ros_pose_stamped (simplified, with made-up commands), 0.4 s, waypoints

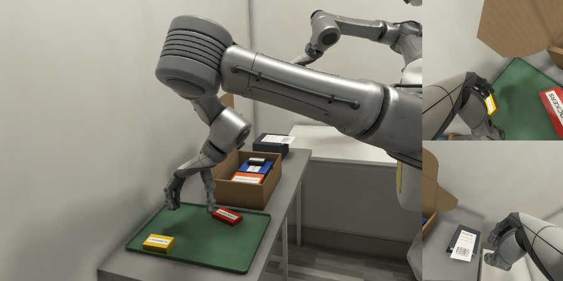R 531 -398 256, -1 -1 -100, 97 -25 -1, 24, tips 15 31 134, 25 71 135, 6 71 136, -11 71 131. L 624 201 92, -6 30 -95, -99 -14 1, 81, tips 11 -2 134, 25 -99 135, 7 -99 135, -11 -100 132. Base. Camera 153 867 565, 48 -81 -34, -87 -48 -9
right_pose: {position: {x: 0.5306, y: -0.3981, z: 0.2558}, orientation: {x: -0.790, y: -0.613, z: 0.007, w: 0.000}}
right_gripper: {position: 0.0236}
right_thumb: {thumb_x: 0.0153, thumb_y: 0.0308, thumb_z: 0.1340}
right_index: {index_x: 0.0248, index_y: 0.0705, index_z: 0.1351}
right_middle: {middle_x: 0.0064, middle_y: 0.0707, middle_z: 0.1357}
right_ring: {ring_x: -0.0112, ring_y: 0.0714, ring_z: 0.1314}
left_pose: {position: {x: 0.6242, y: 0.2006, z: 0.0923}, orientation: {x: -0.746, y: 0.648, z: 0.121, w: 0.096}}
left_gripper: {position: 0.0806}
left_thumb: {thumb_x: 0.0107, thumb_y: -0.0025, thumb_z: 0.1340}
left_index: {index_x: 0.0249, index_y: -0.0991, index_z: 0.1353}
left_middle: {middle_x: 0.0067, middle_y: -0.0994, middle_z: 0.1350}
left_ring: {ring_x: -0.0111, ring_y: -0.1000, ring_z: 0.1316}
base: {forward: 0.0000, left: 0.0000, turn_left: 0.000}

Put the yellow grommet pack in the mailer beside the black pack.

right_pose: {position: {x: 0.5308, y: -0.3955, z: 0.2567}, orientation: {x: -0.789, y: -0.614, z: 0.008, w: -0.001}}
right_gripper: {position: 0.0238}
right_thumb: {thumb_x: 0.0155, thumb_y: 0.0302, thumb_z: 0.1343}
right_index: {index_x: 0.0247, index_y: 0.0707, index_z: 0.1352}
right_middle: {middle_x: 0.0063, middle_y: 0.0711, middle_z: 0.1354}
right_ring: {ring_x: -0.0112, ring_y: 0.0715, ring_z: 0.1314}
left_pose: {position: {x: 0.6854, y: 0.2774, z: 0.0798}, orientation: {x: -0.748, y: 0.641, z: 0.130, w: 0.112}}
left_gripper: {position: 0.0803}
left_thumb: {thumb_x: 0.0110, thumb_y: -0.0031, thumb_z: 0.1339}
left_index: {index_x: 0.0248, index_y: -0.0990, index_z: 0.1352}
left_middle: {middle_x: 0.0067, middle_y: -0.0996, middle_z: 0.1350}
left_ring: {ring_x: -0.0110, ring_y: -0.0995, ring_z: 0.1316}
base: {forward: 0.0001, left: 0.0001, turn_left: 0.000}
